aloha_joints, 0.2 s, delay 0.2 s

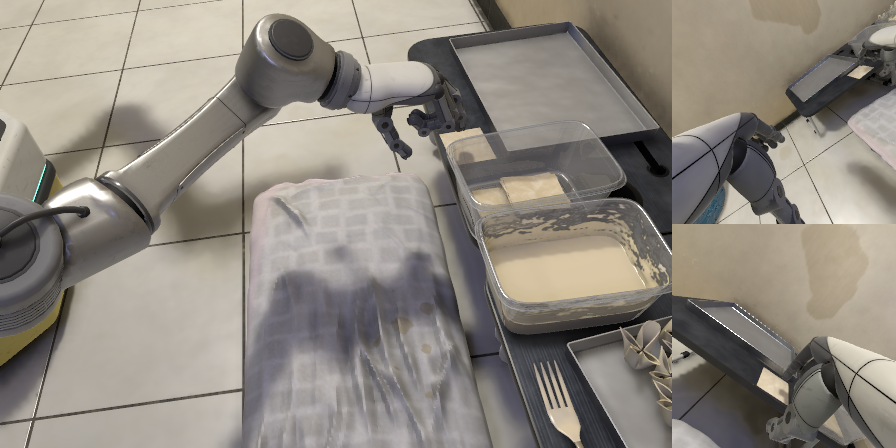R joints 56 23 -58 72 6 -57 70, 849 -67 266, 38 0 -93, 93 2 38, 38, tips 12 13 134, 16 89 136, 7 47 81, -11 43 72. L joints 42 53 -25 123 46 -98 52, 632 282 405, 0 0 -100, -100 0 0, 104, tips 9 10 133, 25 -112 135, 6 -113 135, -11 -113 131. Torso joints 79. Camera 701 -639 750, 1 67 -74, 99 -11 -8
[0.737, 0.922, -0.434, 2.154, 0.804, -1.714, 0.910, 1.00, 0.009, 0.010, 0.133, 0.025, -0.112, 0.135, 0.006, -0.113, 0.135, -0.011, -0.113, 0.131, 0.986, 0.409, -1.014, 1.257, 0.097, -0.989, 1.215, 0.37, 0.012, 0.013, 0.134, 0.016, 0.089, 0.136, 0.007, 0.047, 0.081, -0.011, 0.043, 0.072, 0.079]

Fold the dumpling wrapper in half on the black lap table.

[0.737, 0.922, -0.433, 2.153, 0.805, -1.713, 0.910, 1.00, 0.009, 0.010, 0.133, 0.025, -0.112, 0.135, 0.006, -0.113, 0.135, -0.011, -0.113, 0.131, 1.002, 0.365, -1.016, 1.127, 0.056, -0.893, 1.237, 0.37, 0.012, 0.013, 0.134, 0.016, 0.088, 0.136, 0.007, 0.047, 0.081, -0.011, 0.044, 0.071, 0.079]
